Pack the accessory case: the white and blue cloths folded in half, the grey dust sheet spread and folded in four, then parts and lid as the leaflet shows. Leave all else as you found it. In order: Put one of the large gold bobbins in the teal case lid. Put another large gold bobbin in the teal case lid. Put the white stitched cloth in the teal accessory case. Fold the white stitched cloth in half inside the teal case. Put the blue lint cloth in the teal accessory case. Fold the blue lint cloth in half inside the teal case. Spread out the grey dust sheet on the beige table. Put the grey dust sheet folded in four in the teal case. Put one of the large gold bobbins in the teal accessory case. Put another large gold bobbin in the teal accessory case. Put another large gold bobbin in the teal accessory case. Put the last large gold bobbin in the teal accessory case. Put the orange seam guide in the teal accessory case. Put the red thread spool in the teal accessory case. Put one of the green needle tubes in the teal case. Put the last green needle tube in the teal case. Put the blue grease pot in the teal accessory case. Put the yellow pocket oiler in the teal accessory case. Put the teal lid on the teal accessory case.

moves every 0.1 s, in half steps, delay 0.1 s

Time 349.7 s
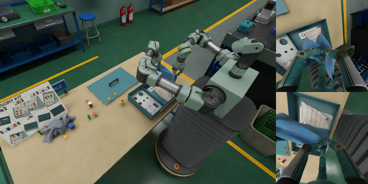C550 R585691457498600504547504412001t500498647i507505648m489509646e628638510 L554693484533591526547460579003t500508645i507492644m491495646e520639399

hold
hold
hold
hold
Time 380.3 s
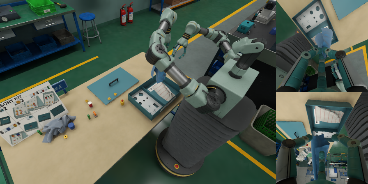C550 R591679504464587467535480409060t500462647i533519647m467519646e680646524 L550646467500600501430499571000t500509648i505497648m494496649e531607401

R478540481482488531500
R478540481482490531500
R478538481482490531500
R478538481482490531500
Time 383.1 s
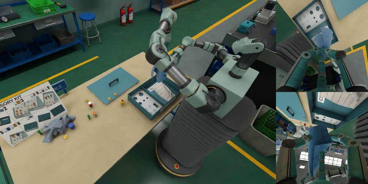C550 R581694498441557443557479421060t500462647i533519647m467519646e685670521 L550646467500600501430499571000t500509648i505497648m494496649e531607401

hold
hold
hold
hold
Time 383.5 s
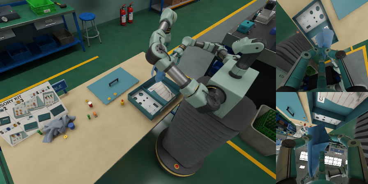C550 R581694498441557443557479421060t500462647i533519647m467519646e685670521 L550646467500600501430499571000t500509648i505497648m494496649e531607401

hold
hold
hold
hold
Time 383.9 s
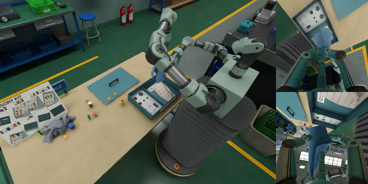C550 R581694498441557443557479421060t500462647i533519647m467519646e685670521 L550646467500600501430499571000t500509648i505497648m494496649e531607401

hold
hold
hold
hold
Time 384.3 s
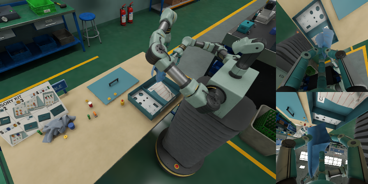C550 R581694498441557443557479421060t500462647i533519647m467519646e685670521 L550646467500600501430499571000t500509648i505497648m494496649e531607401

hold
hold
hold
hold
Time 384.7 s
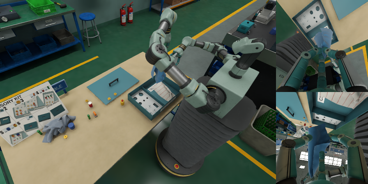C550 R581694498441557443557479421060t500462647i533519647m467519646e685670521 L550646467500600501430499571000t500509648i505497648m494496649e531607401

hold
hold
hold
hold
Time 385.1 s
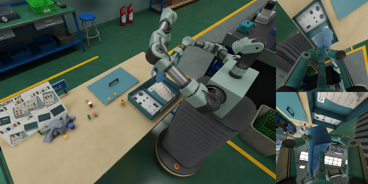C550 R581694498441557443557479421060t500462647i533519647m467519646e685670521 L550646467500600501430499571000t500509648i505497648m494496649e531607401

hold
hold
hold
hold
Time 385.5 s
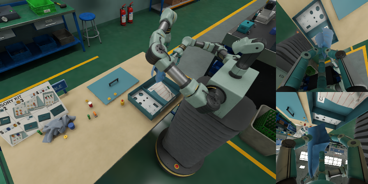C550 R581694498441557443557479421060t500462647i533519647m467519646e685670521 L550646467500600501430499571000t500509648i505497648m494496649e531607401

hold
hold
hold
hold
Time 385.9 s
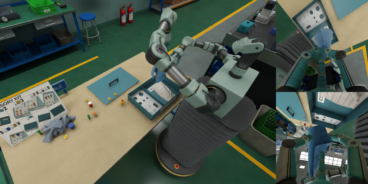C550 R581694498441557443557479421060t500462647i533519647m467519646e685670521 L550646467500600501430499571000t500509648i505497648m494496649e531607401

hold
hold
hold
hold
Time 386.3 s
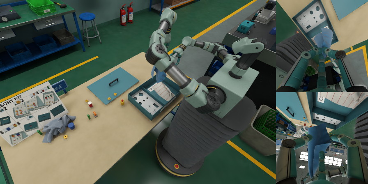C550 R581694498441557443557479421060t500462647i533519647m467519646e685670521 L550646467500600501430499571000t500509648i505497648m494496649e531607401

hold
hold
hold
hold
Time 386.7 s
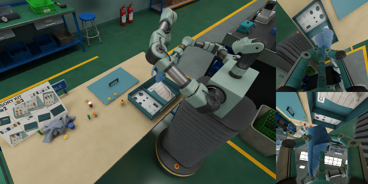C550 R581694498441557443557479421060t500462647i533519647m467519646e685670521 L550646467500600501430499571000t500509648i505497648m494496649e531607401

hold
hold
hold
hold
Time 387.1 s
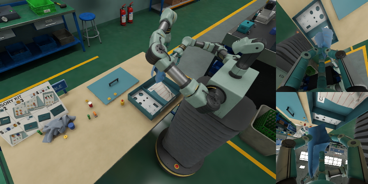C550 R581694498441557443557479421060t500462647i533519647m467519646e685670521 L550646467500600501430499571000t500509648i505497648m494496649e531607401

hold
hold
hold
hold
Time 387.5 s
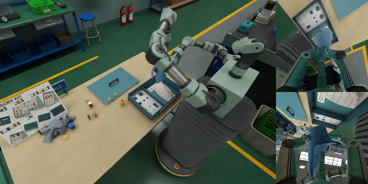C550 R581694498441557443557479421060t500462647i533519647m467519646e685670521 L550646467500600501430499571000t500509648i505497648m494496649e531607401

hold
hold
hold
hold
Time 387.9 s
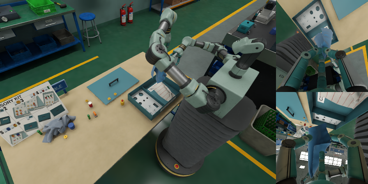C550 R581694498441557443557479421060t500462647i533519647m467519646e685670521 L550646467500600501430499571000t500509648i505497648m494496649e531607401

hold
hold
hold
hold
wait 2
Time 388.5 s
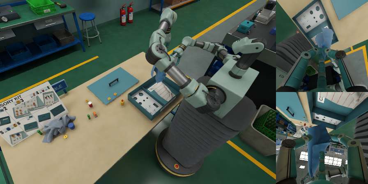C550 R581694498441557443557479421060t500462647i533519647m467519646e685670521 L550646467500600501430499571000t500509648i505497648m494496649e531607401

hold
hold
hold
hold
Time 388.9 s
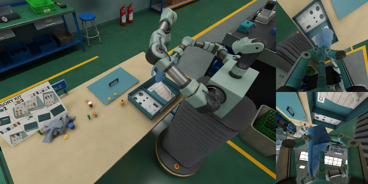C550 R581694498441557443557479421060t500462647i533519647m467519646e685670521 L550646467500600501430499571000t500509648i505497648m494496649e531607401

hold
hold
hold
hold
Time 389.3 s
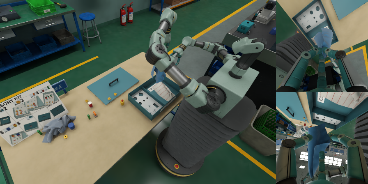C550 R581694498441557443557479421060t500462647i533519647m467519646e685670521 L550646467500600501430499571000t500509648i505497648m494496649e531607401

hold
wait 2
Rt500502500i499499500m501500500
Rt500505500i496497500m504498500 L500498496500502500500
R501496494501498502500 L500498496500508500500
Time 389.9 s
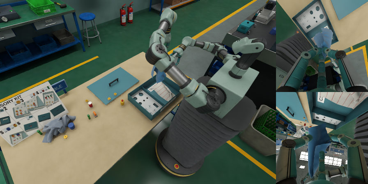C550 R581694498441557443557479421059t500463647i533519647m467519646e685670521 L550646467500600501430499571000t500509648i505497648m494496649e531607401

R502494492t500503499i496498499 L500498496500514500500
R503494486502498503500t500511497i486493496m513492496 L499498498500520500500
R504492483502498503500t500503499i496498499m504498499 L497498499500526500500
R503492482503496505500t500498501i502501501m498501501 L497498499500530500500
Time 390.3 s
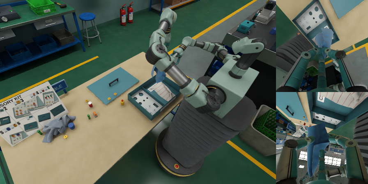C550 R582694497441557442558480421039t500472645i523514645m476514645e685670521 L550647467500600500436500577000t500509648i505497648m494496649e531606401

R504490483503496505500 L497496499500534500500
R503490482503496505500 L497496499500534500500
R504490481503496505500 L497496499500536500500
R504492481502496506500t500499500 L497498499500534500500
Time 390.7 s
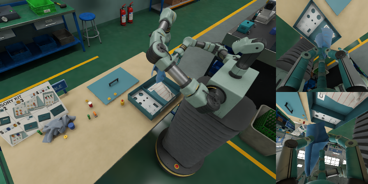C550 R582692494441556442560483422048t500468646i528516646m472516647e686670520 L549646468500600500452500588000t500509648i505497648m494496649e532605401

R504492481502496506500 L497498499500534500500
R504490481502496506500 L497498499500534500500
R504490481503496505500 L497498499501534502500
R504490481503496505500 L496498498503534501500
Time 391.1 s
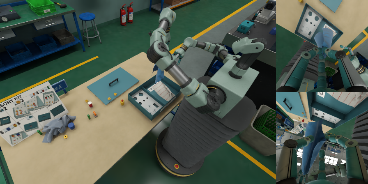C550 R583691492440555441563486423049t500467646i528516646m471516647e687670520 L549646468500600500471500596000t500509648i504497648m494496649e533604401

R505490482503496505500 L496498498502534499500
R504490483 L496498498500534500500
R504490481503496505500 L497498499500534500500
R503492482 L498498501500534500500
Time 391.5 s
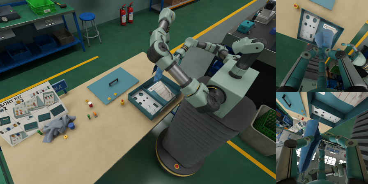C550 R583690489440554441564489424049t500467646i528516646m471516647e688670520 L548647469500600500490500600000t500509648i504497648m494496649e533604401

R504492483502496506500 L497496499500532500500
R503492486 L497498499500528500500
R503494486500498504500 L498498497500522500500
R502494489 L499498498500514500500
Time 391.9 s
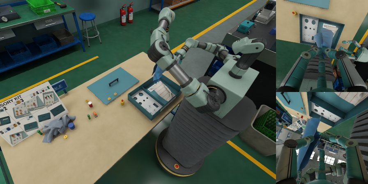C550 R584689487440553440566492426049t500467646i528516646m471516647e688671520 L548647469500600500508500600000t500509648i504497648m494496649e534603401

L500496496500508500500
hold
hold
hold
